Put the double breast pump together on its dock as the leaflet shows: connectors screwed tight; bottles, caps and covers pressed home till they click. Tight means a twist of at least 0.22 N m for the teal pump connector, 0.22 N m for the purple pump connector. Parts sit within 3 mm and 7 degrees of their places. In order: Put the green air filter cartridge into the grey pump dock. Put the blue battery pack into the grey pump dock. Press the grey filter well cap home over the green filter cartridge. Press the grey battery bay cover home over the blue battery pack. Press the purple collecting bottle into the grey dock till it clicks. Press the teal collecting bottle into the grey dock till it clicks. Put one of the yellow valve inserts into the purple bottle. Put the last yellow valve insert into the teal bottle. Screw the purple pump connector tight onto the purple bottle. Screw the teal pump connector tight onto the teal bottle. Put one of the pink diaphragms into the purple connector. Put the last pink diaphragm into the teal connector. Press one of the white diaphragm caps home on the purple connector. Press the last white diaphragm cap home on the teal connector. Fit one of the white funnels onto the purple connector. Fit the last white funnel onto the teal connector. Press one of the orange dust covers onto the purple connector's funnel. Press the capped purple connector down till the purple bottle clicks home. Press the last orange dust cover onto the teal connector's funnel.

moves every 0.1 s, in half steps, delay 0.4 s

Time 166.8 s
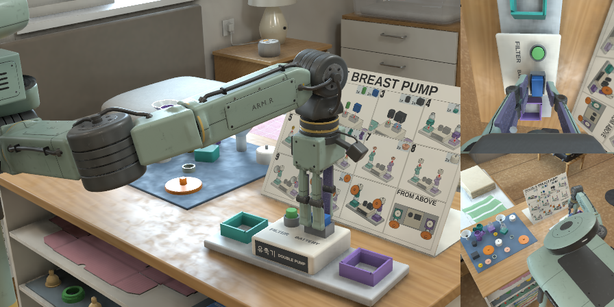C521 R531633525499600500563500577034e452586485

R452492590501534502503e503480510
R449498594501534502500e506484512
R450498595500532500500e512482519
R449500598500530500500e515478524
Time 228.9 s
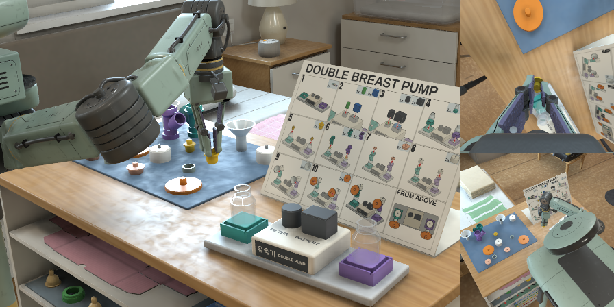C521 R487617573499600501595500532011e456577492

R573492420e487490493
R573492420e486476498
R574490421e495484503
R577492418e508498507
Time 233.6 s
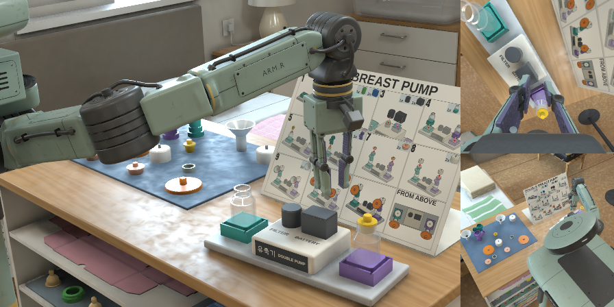C521 R536618529500600500595500532026e456578492

R449508603500500500503e517496520
R450508600e520494526
R452508599e523494531
R450510600e525494536
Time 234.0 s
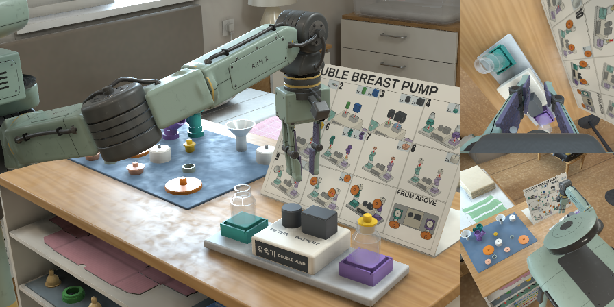C521 R526620550500600501595500532026e457578493

R451510597e527494540
R449510598e530494545
R452508594e530492550
R451508597e529490557
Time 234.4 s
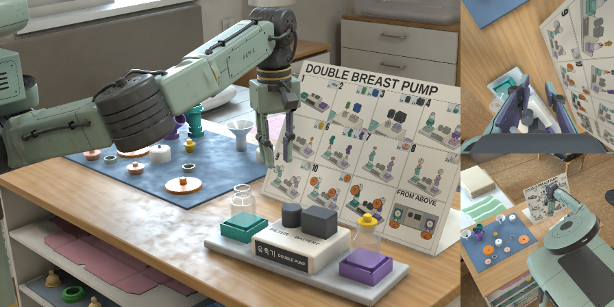C521 R515622571501600500595499532029e461576498

R452508599e530492563
R452510599e529494566
R453510596e527492569
R449510598e525494575
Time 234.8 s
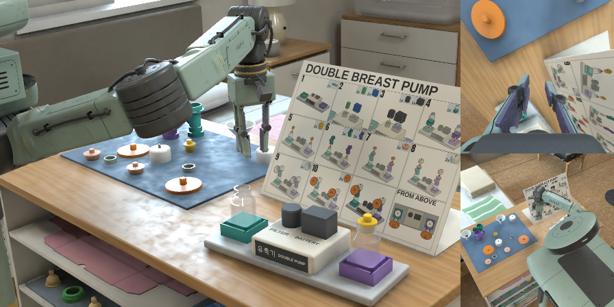C521 R505624592500600500595500532029e468574508

R451508597e521494581
R451508597e519496585
R451508597e515498587
R451508597e510498589
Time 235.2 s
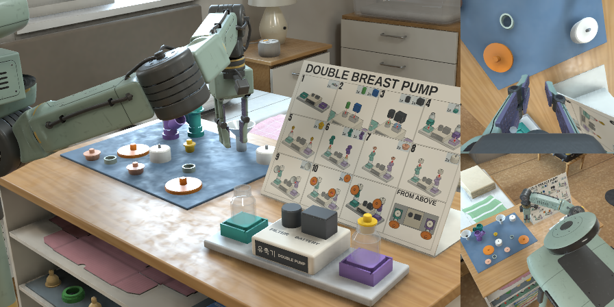C521 R494626613500600500595500532029e474572523

R453508596502500499503e505498592
R450510600e502502596
R452510594e497504594
R453514592e491508592
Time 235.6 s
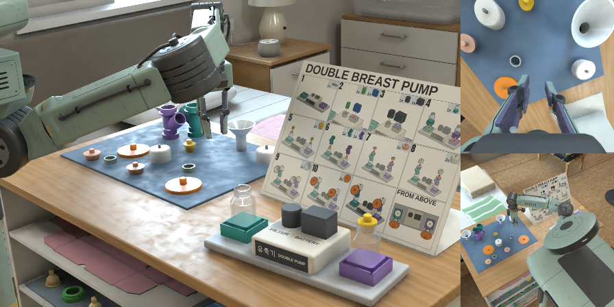C521 R483628634500600500595500532029e478571541

R456518585e488510587
R468528564
R480532540
R493522517
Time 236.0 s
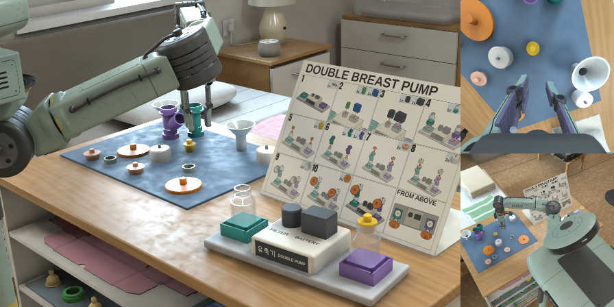C521 R473630654500600500595500532032e478571562

hold
R500500500500500500500
hold
hold
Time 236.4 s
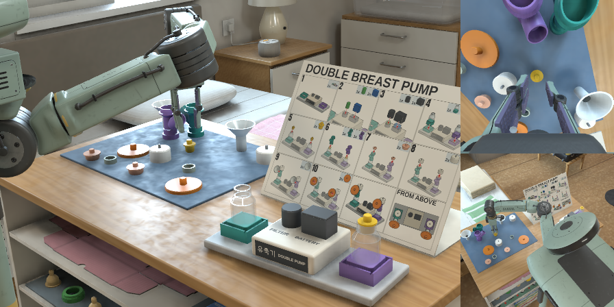C521 R467636667500600500595500532032e477574576

hold
hold
hold
R500518500
R500538500
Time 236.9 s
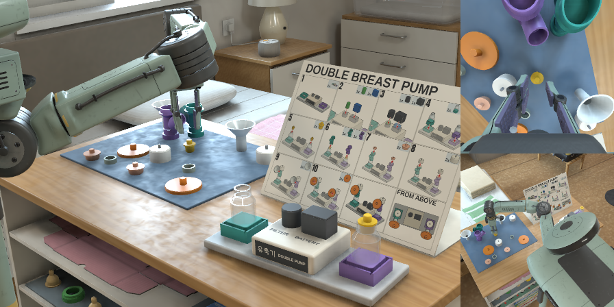C521 R467636667501600500595500532032e476575577

R500544500e504516500
R500538500
R500522500
hold
hold
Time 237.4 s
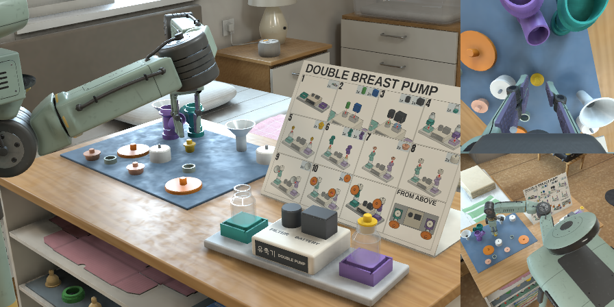C521 R467640667500600500595500532032e477577577

R500498500501500502468
hold
R502500499500500500500
hold
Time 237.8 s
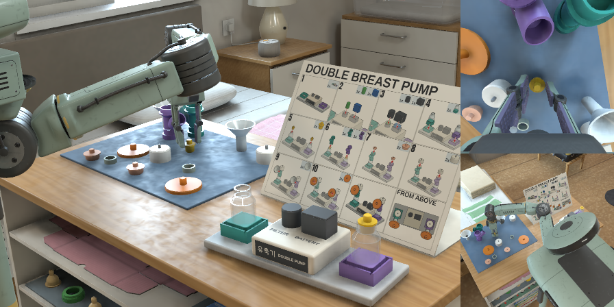C521 R467645667500600500595500532032e478579577

R500500500
hold
hold
hold
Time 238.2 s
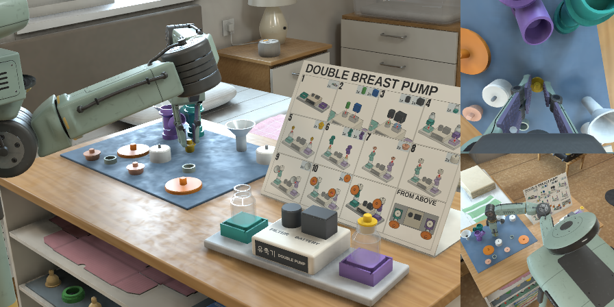C521 R467645667500600500595500532018e478579577

hold
hold
R504476487
R509454469
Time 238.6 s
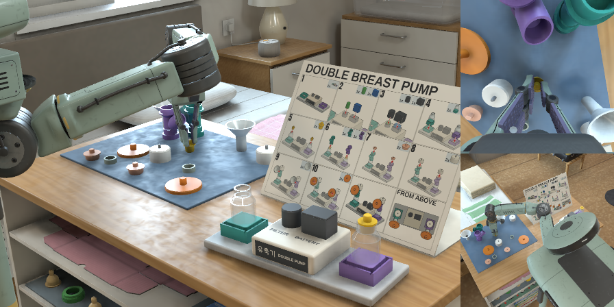C521 R467645667500600500595500532012e478579577

R516448435e505466435
R523458409e506470411
R528466398e505478396
R527474396e503490397
